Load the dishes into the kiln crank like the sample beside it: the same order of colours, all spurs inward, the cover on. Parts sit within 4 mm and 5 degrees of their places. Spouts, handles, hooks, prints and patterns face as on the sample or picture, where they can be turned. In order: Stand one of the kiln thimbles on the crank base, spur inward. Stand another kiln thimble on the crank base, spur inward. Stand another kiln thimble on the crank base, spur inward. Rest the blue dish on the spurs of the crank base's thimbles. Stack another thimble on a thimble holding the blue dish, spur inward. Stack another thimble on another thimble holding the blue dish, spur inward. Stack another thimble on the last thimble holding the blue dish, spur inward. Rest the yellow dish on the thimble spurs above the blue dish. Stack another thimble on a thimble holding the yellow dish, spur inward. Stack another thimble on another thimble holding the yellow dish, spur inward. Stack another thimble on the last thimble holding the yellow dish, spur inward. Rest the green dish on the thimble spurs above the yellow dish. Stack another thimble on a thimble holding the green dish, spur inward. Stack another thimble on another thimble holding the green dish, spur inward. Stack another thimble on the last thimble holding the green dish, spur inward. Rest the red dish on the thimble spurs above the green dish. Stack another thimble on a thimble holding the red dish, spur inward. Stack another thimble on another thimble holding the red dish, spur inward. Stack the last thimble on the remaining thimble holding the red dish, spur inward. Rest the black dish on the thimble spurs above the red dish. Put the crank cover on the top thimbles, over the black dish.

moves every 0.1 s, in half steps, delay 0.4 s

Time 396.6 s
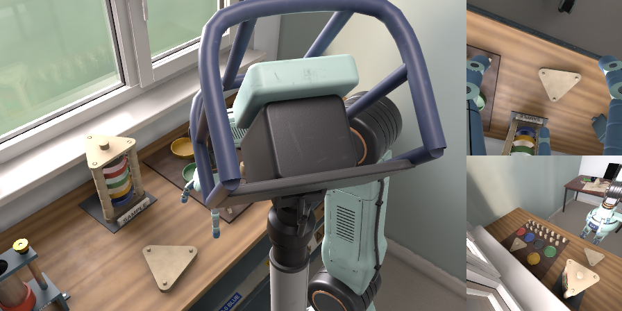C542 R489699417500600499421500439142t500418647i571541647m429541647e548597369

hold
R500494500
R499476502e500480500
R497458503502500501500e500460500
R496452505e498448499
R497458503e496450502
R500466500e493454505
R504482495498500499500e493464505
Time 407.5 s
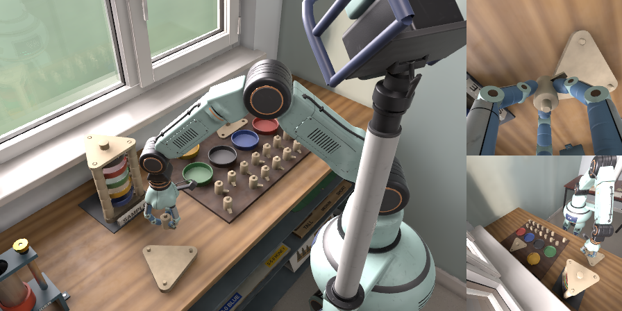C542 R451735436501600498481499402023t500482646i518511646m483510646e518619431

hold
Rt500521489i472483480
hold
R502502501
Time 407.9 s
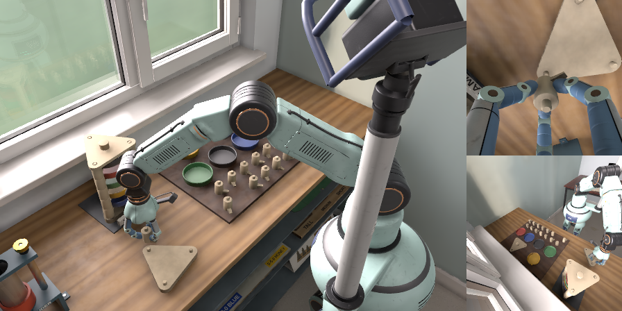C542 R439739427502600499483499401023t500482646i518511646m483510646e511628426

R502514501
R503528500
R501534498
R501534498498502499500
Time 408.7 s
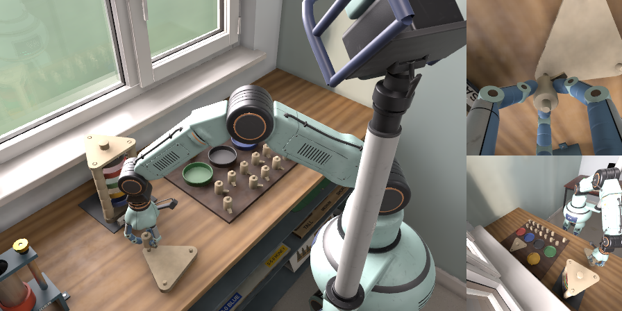C542 R439743426500600499484499401023t500482646i518510646m483510646e509631426

R500508500
hold
hold
R500502500t500516492i478486486m521488487
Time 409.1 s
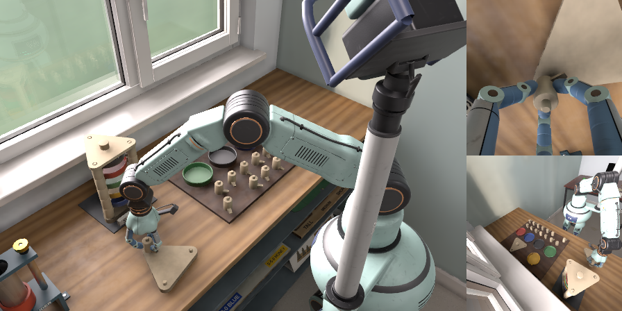C542 R439749426500600498483498401023t500482646i518510646m483510646e508634426

Rt500506498i492495497m508496497
Rt500499500i501500500m499500500
R500498500t500497500i502501500m497501500
R500480500t500495500i504502500m496502500
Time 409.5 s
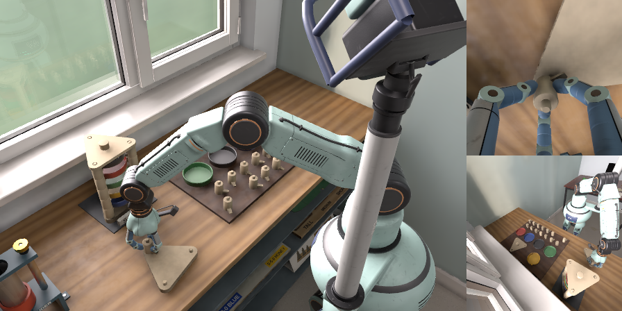C542 R439750426500600498483498401023t500482646i518510646m483510646e508634426

R502460501t500491500i506504500m494504500
R511446509500502500500i505503500m496503500
R524446521501504498500t500496500i502501500
R545454542501510498500
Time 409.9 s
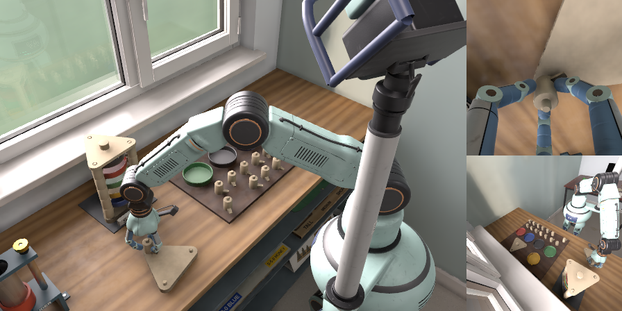C542 R439750426500600498483498401029t500479646i520512646m480511646e508634426

R565466560500518500500
R578480569500522500500
R581492571501522498500
R580498570501522498500
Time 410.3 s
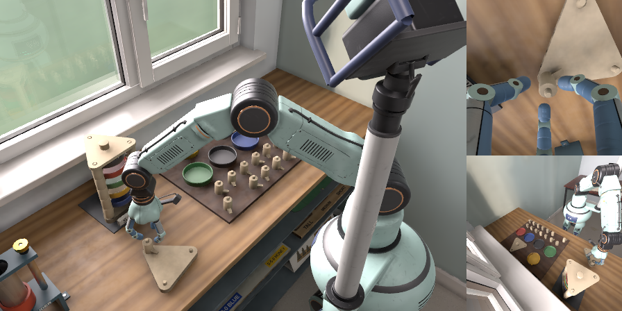C542 R443739429500600498481498402041t500471646i525515646m476514646e512627427

R580498570501524498500
R583498573501524498500
R581498571501522498500
R581500571501524498500
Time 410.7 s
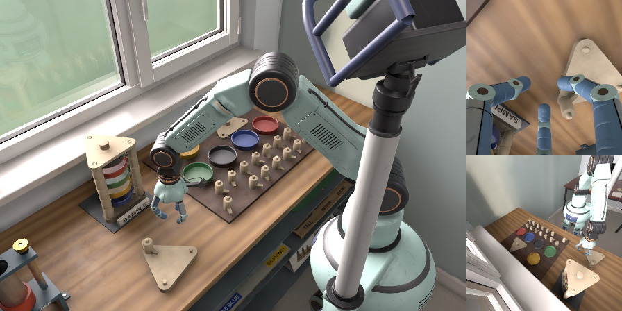C542 R460735445500600499465498406041t500472646i525514646m476514646e522615434

R581500571501524498500
R581498571501522498500
R581498574501524498500
R581498574501524498500
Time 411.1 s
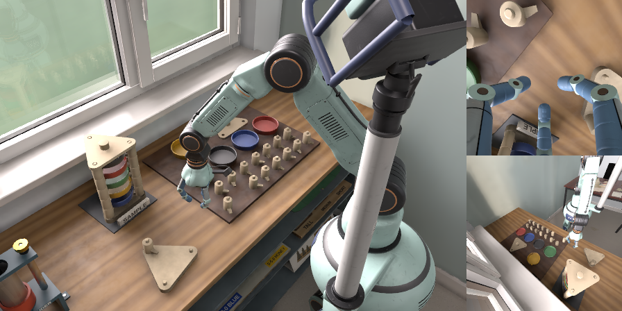C542 R478735460500600499449499414041t500472646i525514646m476514646e531608442

R583500573501522498500
R583498573501522498500
R583498573501524498500
R581500571501524498500
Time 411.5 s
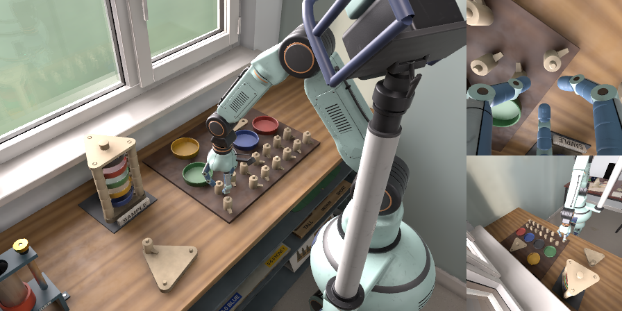C542 R496734476500600499434499425041t500472646i525514646m476514646e541603449

R580502570501522498500
R575508566501520498500
R569514561501516498500
R548522545501510498500
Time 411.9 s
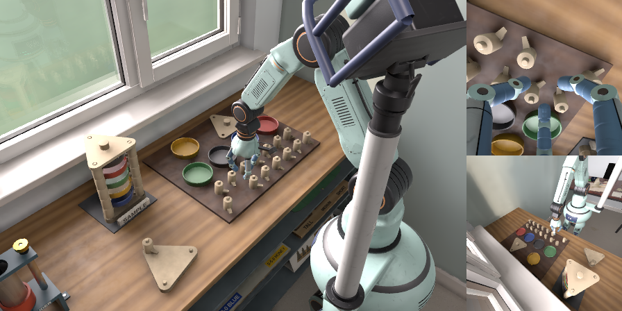C542 R514734492500600499422499438041t500472646i525514646m476514646e550601457

R527526524
R511518509
hold
hold
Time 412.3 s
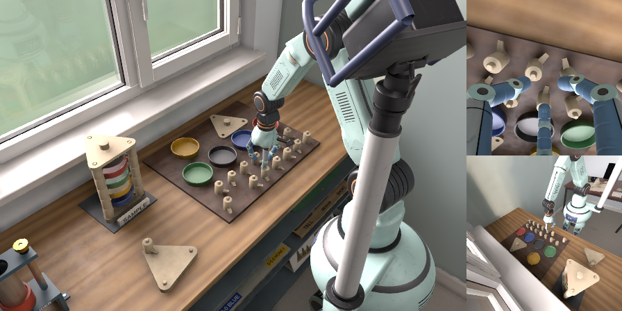C542 R530736506500600500414500449041t500472646i525514646m476514646e557602465

hold
R498514499500502500500
R498530499500504500500
R500540500500506500500
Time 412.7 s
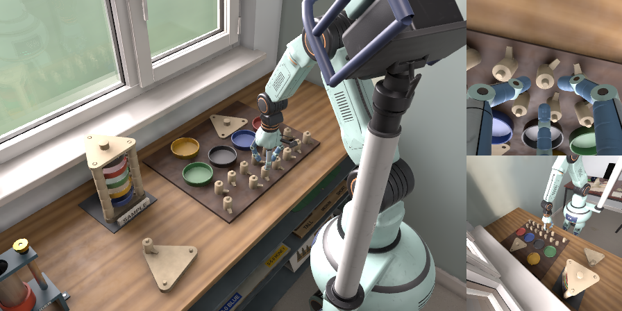C542 R532740508500600500414500450041t500472646i525514646m476514646e557604468

R500546500t500505500i496498500m503498500
R500538500
R500526500t500505500i496498500m503498500
R501514498t500505500i496498500m504498500
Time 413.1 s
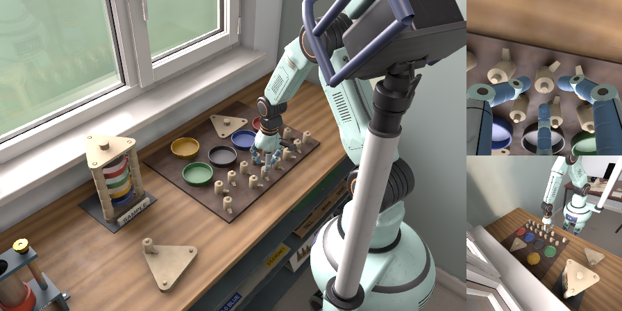C542 R532744508500600500413500451041t500472646i525514646m476514646e556606470

Rt500505500i496498500m504498500
R500500500t500505500i496497500m504498500
Rt500501500i500499500m500499500
Rt500508496i489493494m510493495
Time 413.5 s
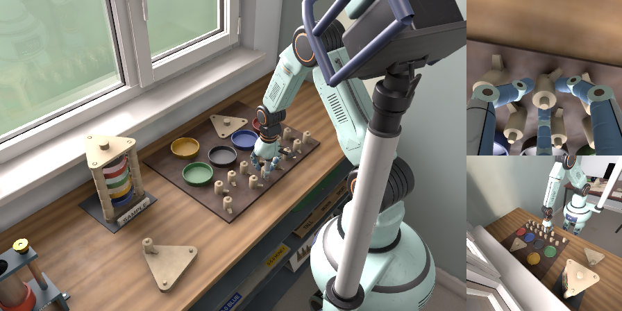C542 R532751508500600500412500452032t500477646i521512646m479512646e553611475

Rt500517491i478487487m521487488
Rt500523487i472483480m528484481
Ri473484482
R500496500
R500480500m527485482
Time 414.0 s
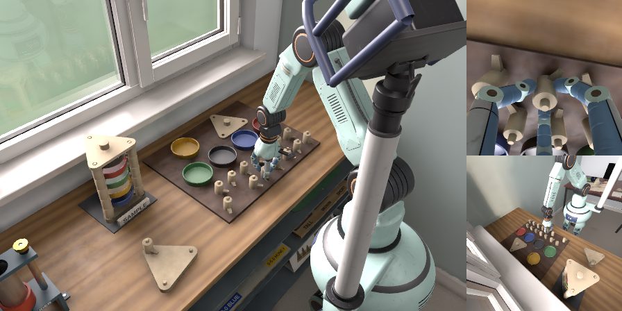C542 R532751508500600500412500452026t500480647i518511647m481511646e553611475

R498458499500502500500
R495436493500504500500
R489426485500506500500
R475432468500516500500
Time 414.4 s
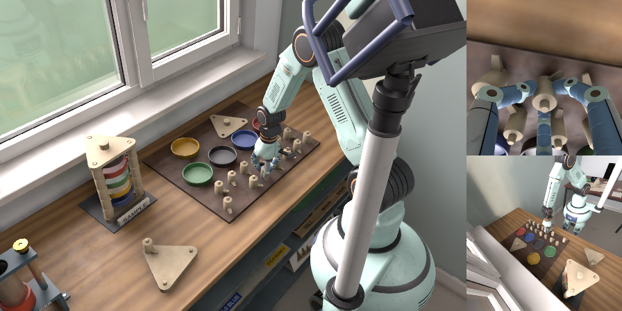C542 R532751508500600500412500452024t500482646i517510646m482510646e553611475

R461452447500526500500
R452470434500534500500
R446484428499538502500
R444494427499538502500
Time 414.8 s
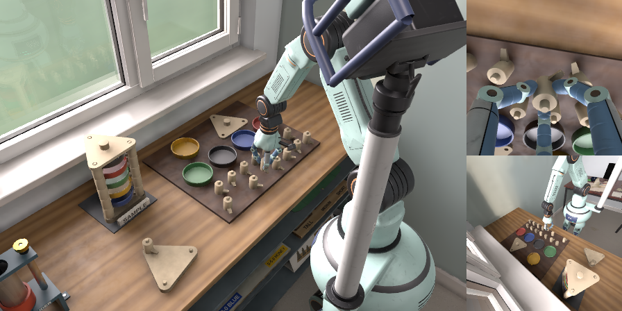C542 R531739506500600500411500455023t500482646i517510646m482510646e557603467

R446500428499536502500
R446502425499536502500
R446502425499538502500
R446502425499538502500
